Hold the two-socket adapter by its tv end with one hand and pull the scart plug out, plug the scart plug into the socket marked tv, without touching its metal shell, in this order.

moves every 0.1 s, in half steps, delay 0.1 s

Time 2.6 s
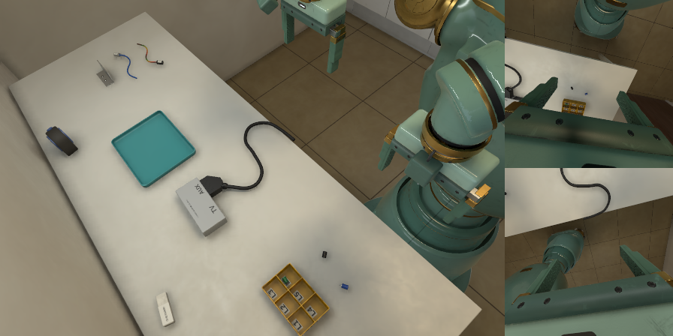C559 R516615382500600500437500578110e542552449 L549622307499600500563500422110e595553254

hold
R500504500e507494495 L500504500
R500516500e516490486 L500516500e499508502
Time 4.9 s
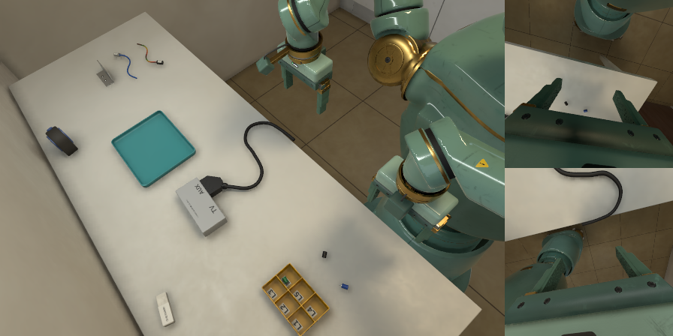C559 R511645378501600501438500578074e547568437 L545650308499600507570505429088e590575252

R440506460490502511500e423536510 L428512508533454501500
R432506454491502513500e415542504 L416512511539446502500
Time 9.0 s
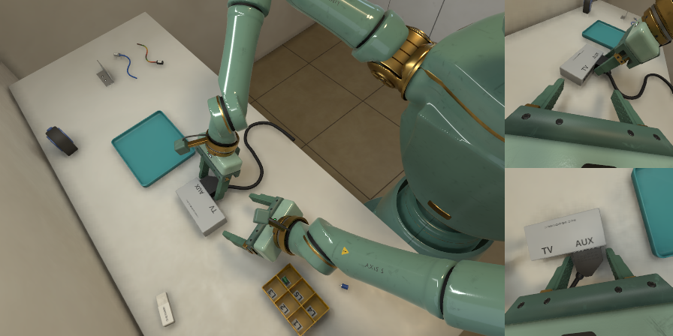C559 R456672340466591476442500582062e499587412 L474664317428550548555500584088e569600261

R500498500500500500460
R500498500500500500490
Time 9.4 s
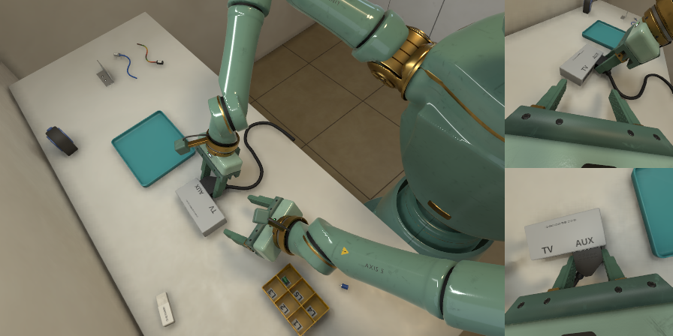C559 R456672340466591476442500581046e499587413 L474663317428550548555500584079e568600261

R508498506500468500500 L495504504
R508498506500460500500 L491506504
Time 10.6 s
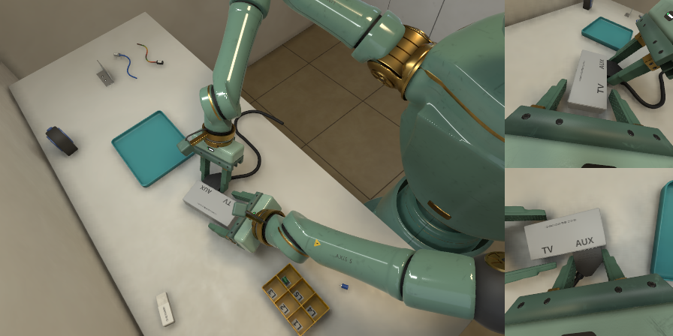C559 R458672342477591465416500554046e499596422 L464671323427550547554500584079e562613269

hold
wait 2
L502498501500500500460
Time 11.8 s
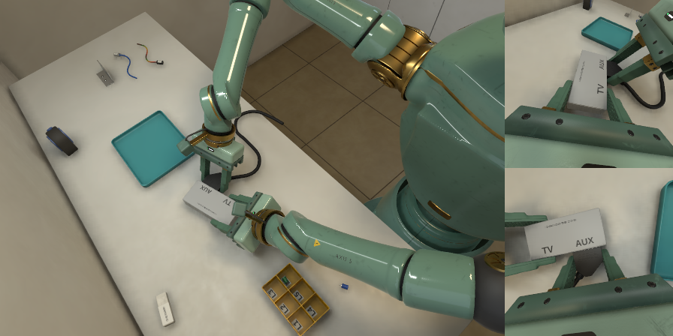C559 R458672342477591465416500554046e499596422 L464671323427550547554500584060e562613269

hold
R504498505500502500500
R508498511501504498500
R512498515501506498500
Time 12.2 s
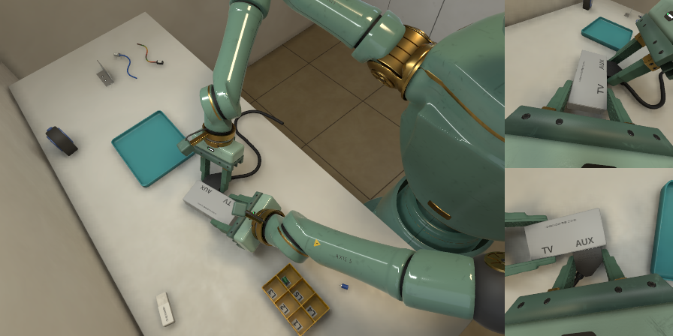C559 R458672342477591465417500555046e500596423 L464671324428550548555500583060e562613268

R515498519504508497500
R516498522504508497500
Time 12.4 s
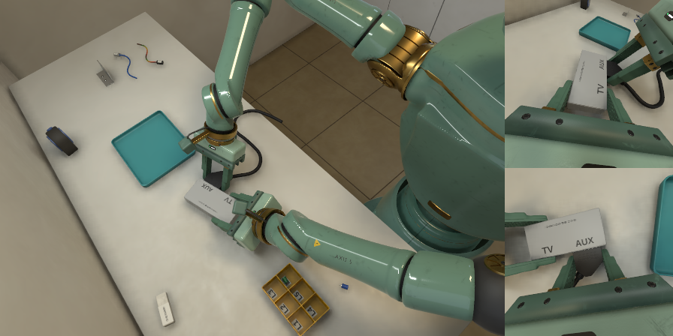C559 R459672344476591466418500557046e500596424 L464671325429550549557500582060e563615268

R516498522504508497500 L492500485
R516498522505508496500
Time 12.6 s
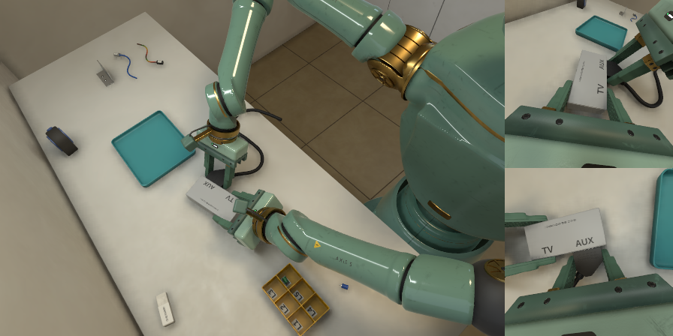C559 R461672345476591467419500559046e501596426 L465671326430550551559499581060e563616267

R515498523506506496500e509504514
R515496523506506496500
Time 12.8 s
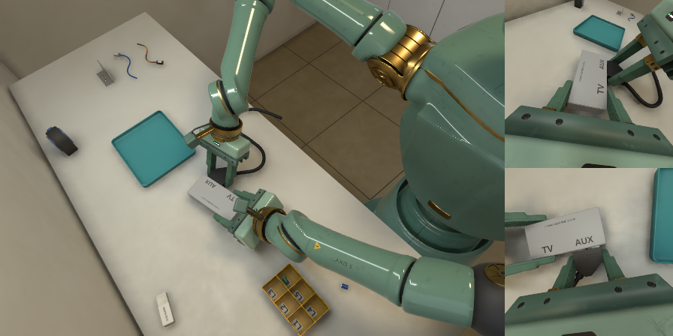C559 R462671346476592468421500561046e502596426 L465671326431550552560499580060e563616266

R512496520
R505496507
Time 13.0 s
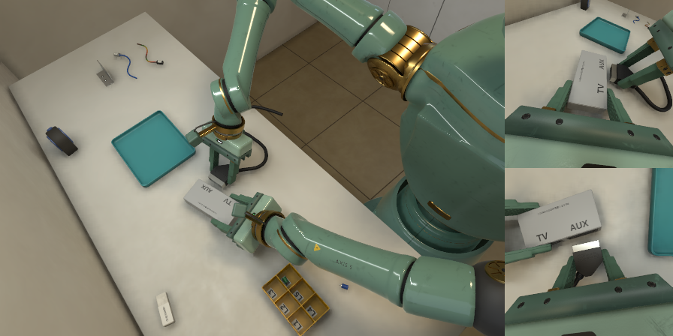C559 R463671349476592470422500563046e503596428 L464671323428550548555500584060e562613268

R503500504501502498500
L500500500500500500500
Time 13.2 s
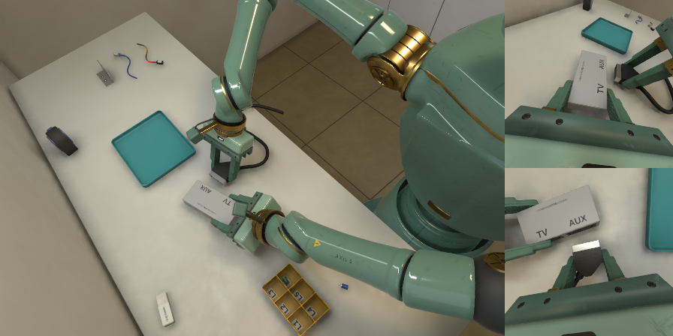C559 R463671349476593471423500563046e503596428 L464671323427550547554500584060e562613269

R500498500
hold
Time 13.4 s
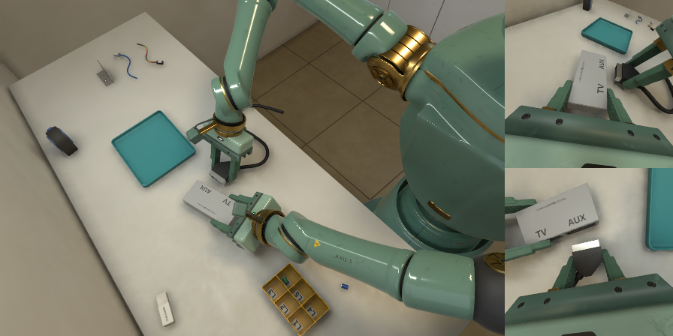C559 R463671349477593471423500563046e503596428 L463671323427549547554500584060e562613269

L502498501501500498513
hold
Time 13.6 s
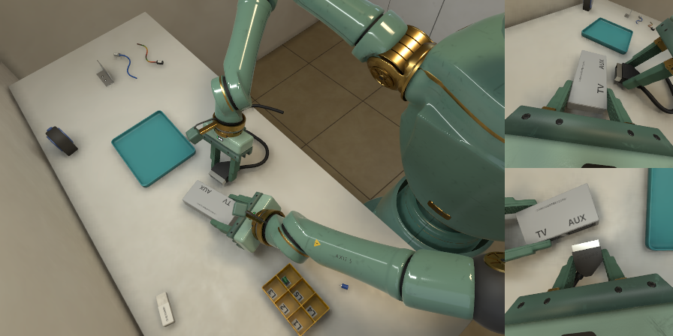C559 R463671349477593471423500563046e503596428 L463671323427550547554500584073e562613269

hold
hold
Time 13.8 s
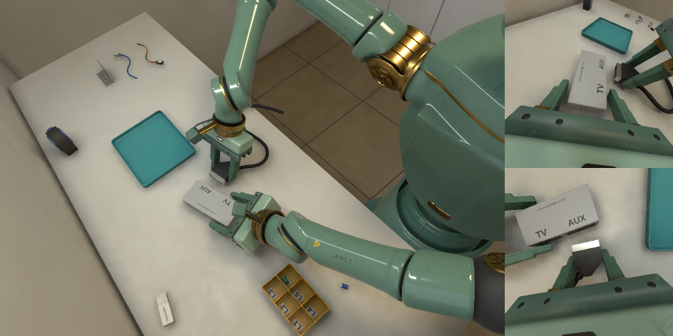C559 R463671349477593471423500563046e503596428 L464671323427550547554500584073e562613269

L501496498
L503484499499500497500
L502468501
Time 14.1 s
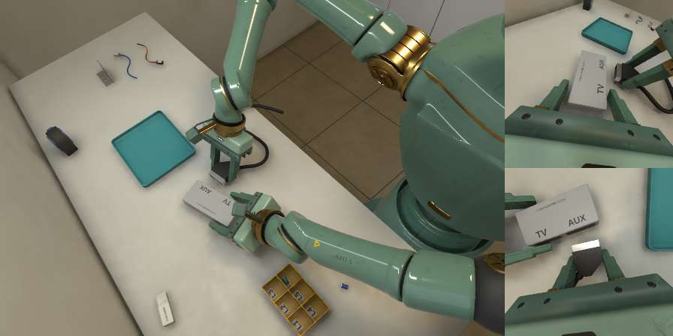C559 R463671349477593471423500563046e503596428 L464669323428551547554499584073e563612269

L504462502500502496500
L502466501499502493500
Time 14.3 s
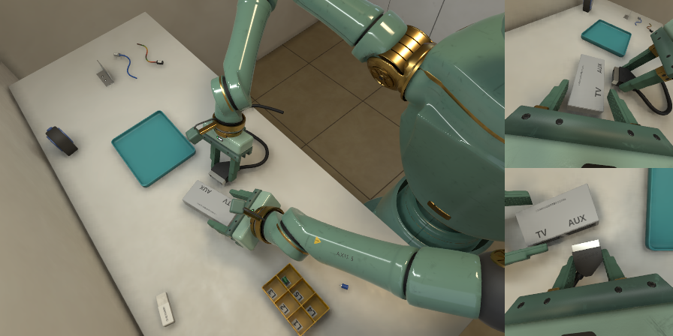C559 R463671349477593471423500563046e503596428 L464665323429552548555498584073e563609268

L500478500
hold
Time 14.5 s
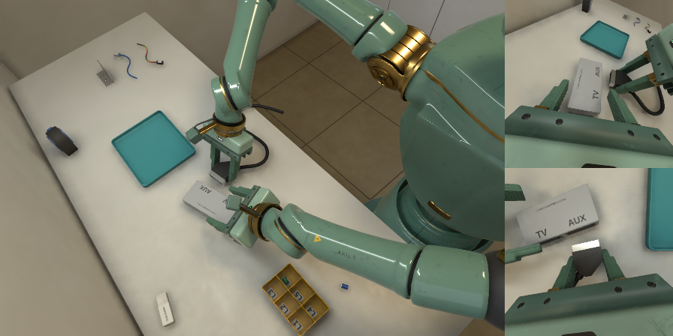C559 R463671349477593471423500563046e503596428 L464663323430553547555498584073e563608269

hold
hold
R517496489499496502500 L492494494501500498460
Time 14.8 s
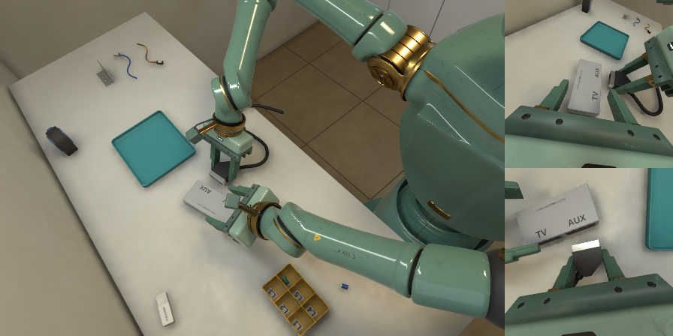C559 R463671349477593471423500563046e503596428 L464663323430553548555498584073e563608269

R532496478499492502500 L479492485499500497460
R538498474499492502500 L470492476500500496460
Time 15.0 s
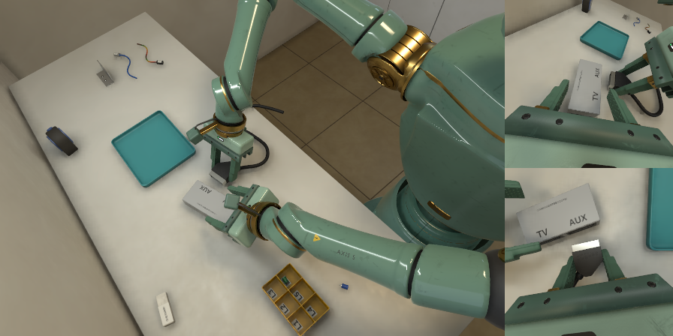C559 R465671348476592470421500562046e503595427 L462662322430554548555497584043e563610269

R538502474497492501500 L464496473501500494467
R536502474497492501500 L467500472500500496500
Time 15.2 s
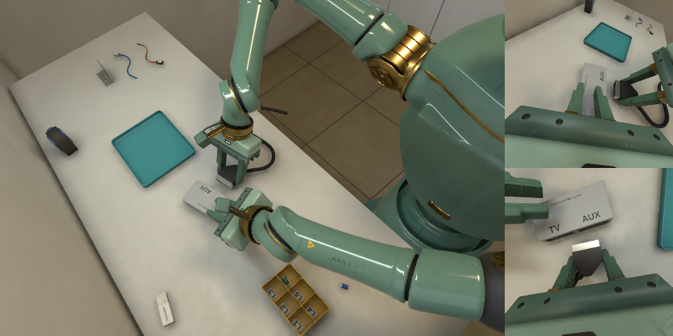C559 R470671344477592469419500559046e503594426 L457662319432556548555495583000e562616270

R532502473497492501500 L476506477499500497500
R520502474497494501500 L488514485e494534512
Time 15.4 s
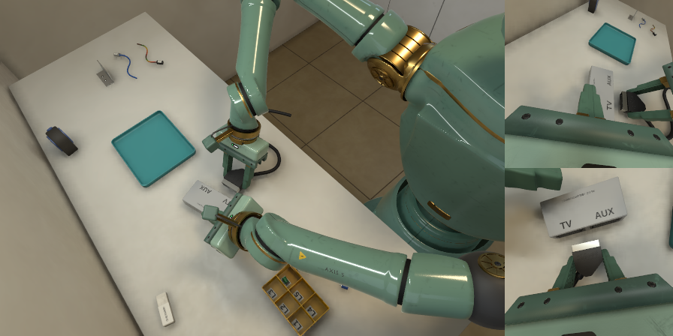C559 R473672342477592468418500557046e502592424 L455662316433557548555495583000e561620272

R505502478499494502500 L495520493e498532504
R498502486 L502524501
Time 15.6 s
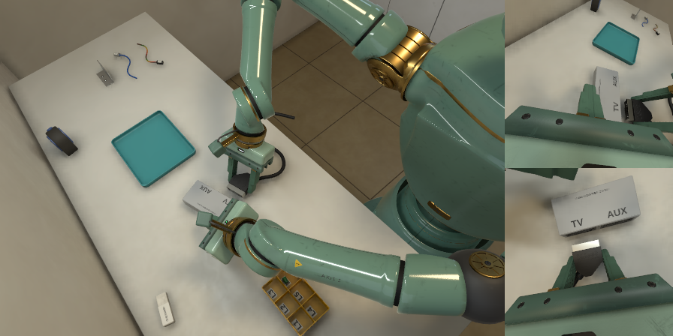C559 R475672339478592467417500555046e501591421 L454664315433557548555495583000e561623273

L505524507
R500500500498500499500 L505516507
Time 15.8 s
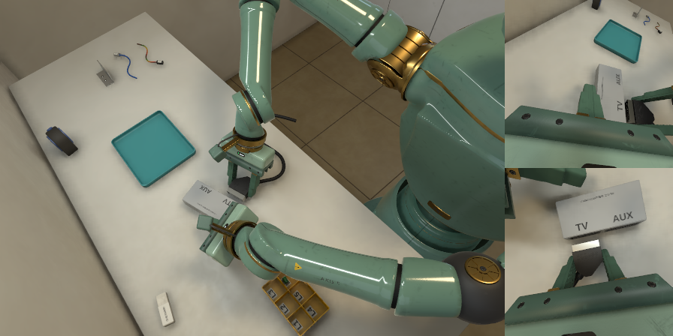C559 R474672338478592467416499554046e500591420 L454667315433557547555495583000e561625272

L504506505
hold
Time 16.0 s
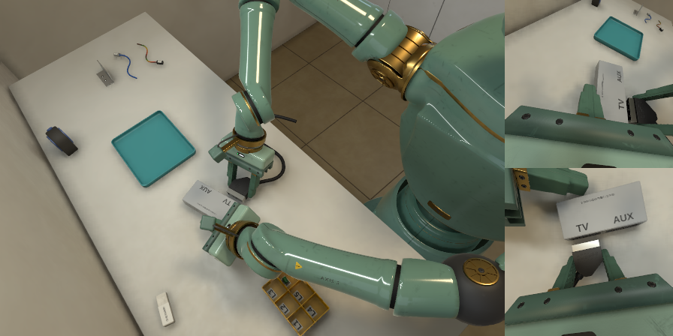C559 R474673338478591466416500554046e500592421 L455669316433557547555495583000e561625272

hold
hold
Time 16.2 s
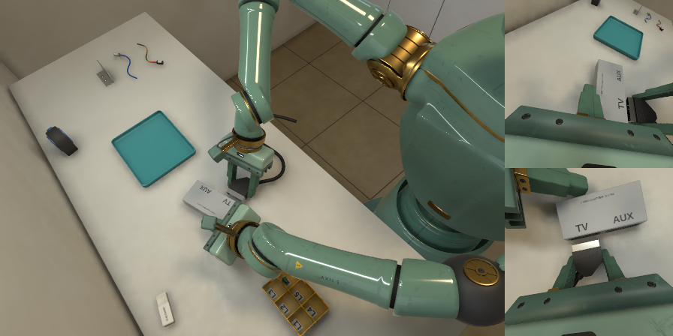C559 R474673338478592466416500554046e500592421 L455669316433557547555495584000e561625272

R502498501
hold
R500498500500498500500 L501498503
R496498498500496500500
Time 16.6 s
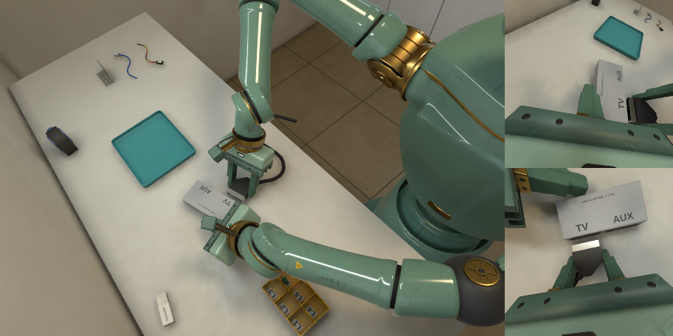C559 R474673338478592466416500554046e500592421 L455669316433557547555495584000e561625272

R493498492 L501498503
R493498487
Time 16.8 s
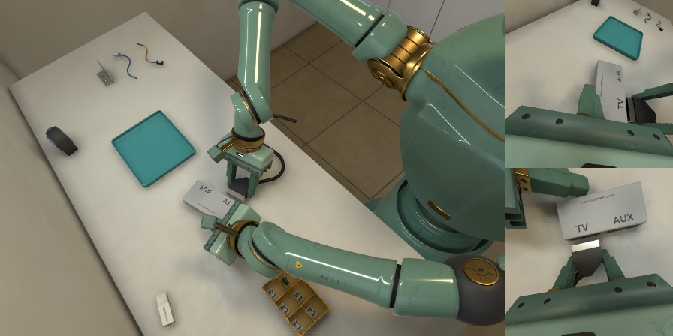C559 R473672338479592466415500553046e500592420 L455669316433557547555495584000e561625272

R493498487 L502498501
R496498491
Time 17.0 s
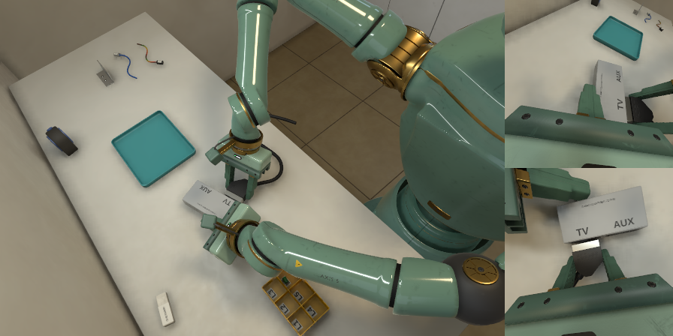C559 R473672336479592466415500553046e499591418 L455669316433557547555495584000e561625272

R498498495499500502500
R499498497
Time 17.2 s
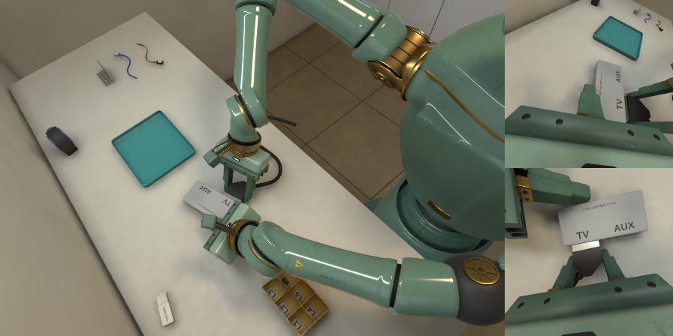C559 R472673335479592466415500553046e499591417 L455669316433557547555495584000e561625272

hold
hold
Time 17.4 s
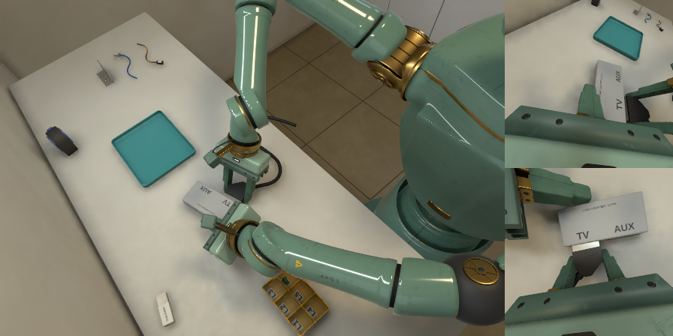C559 R472673335478591466415499553046e499591417 L455669316433557547555495584000e561625272

R496498494 L504500505
R493498487 L505502507
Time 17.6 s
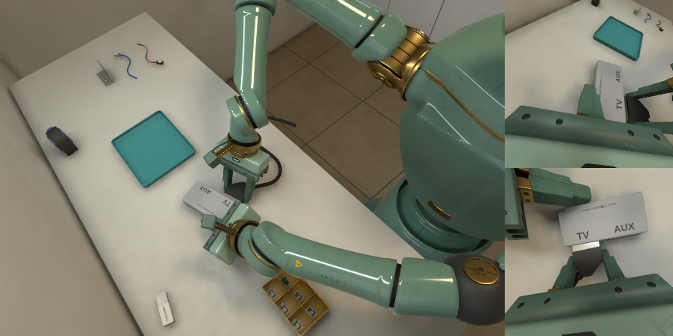C559 R472673334479592466415500553046e499590417 L455669316432557547554496584000e561625272

R489498483 L508504511
R486498479 L511506517501502498500
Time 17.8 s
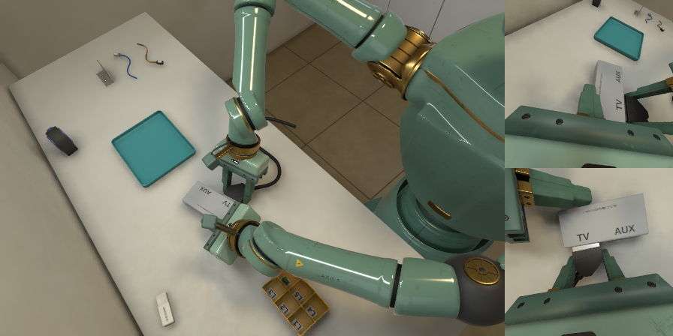C559 R471673333479592466415500552046e498590415 L455669316432557546554496584000e561624272

R485498481496500503500 L512508524
R484498483 L513510531
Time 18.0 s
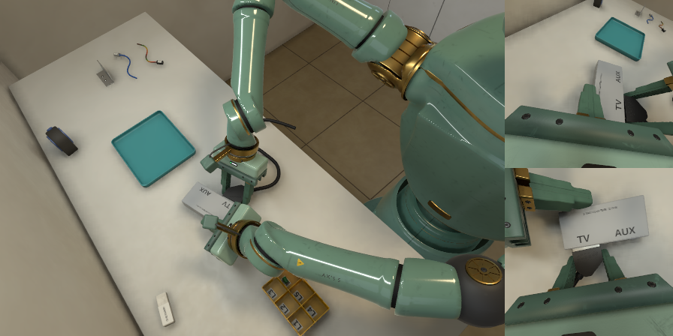C559 R471673333479592467415500552046e498589414 L455669316431556545553496585000e561624272

R486498484 L518510530
R488498487 L522510523
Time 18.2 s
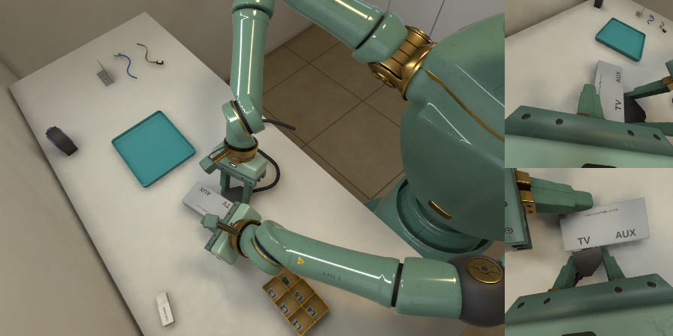C559 R471673332479592466415500553046e498589413 L455669316430556545552497585000e561623271

R494498495 L515506519
R496498503 L503502515
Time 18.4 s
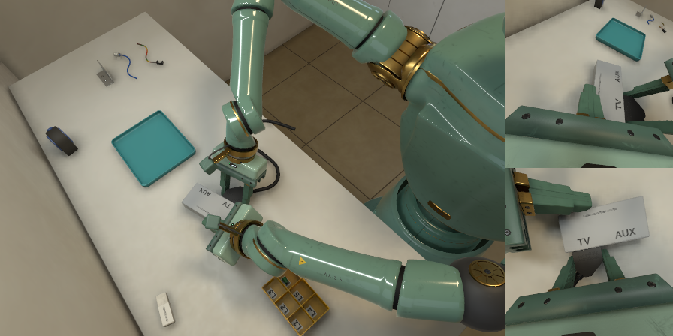C559 R471673332479592466415500552046e498590414 L455669315431556545553496585000e561623270

R499498506499500502500 L495494509
R502496505 L494486499
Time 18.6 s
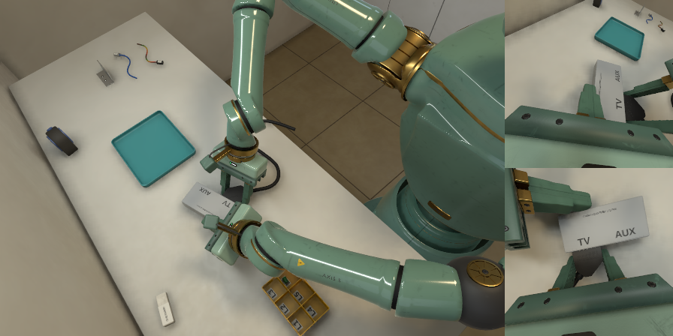C559 R470673333478591466415500553046e498590415 L455669316432557547554496584000e561624272

R505498503 L497466496
L502454496
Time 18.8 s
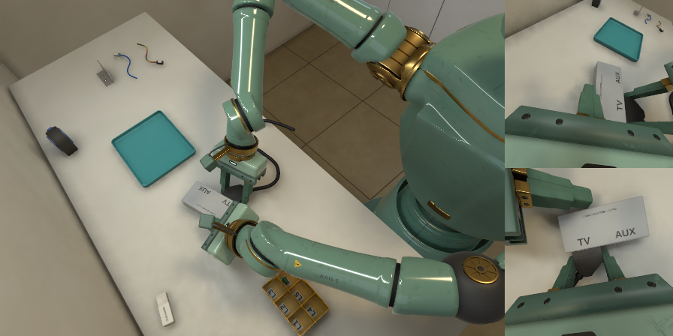C559 R471673333479592466415500552046e498590415 L454664316433557547555495584000e560624273

L503466499
hold
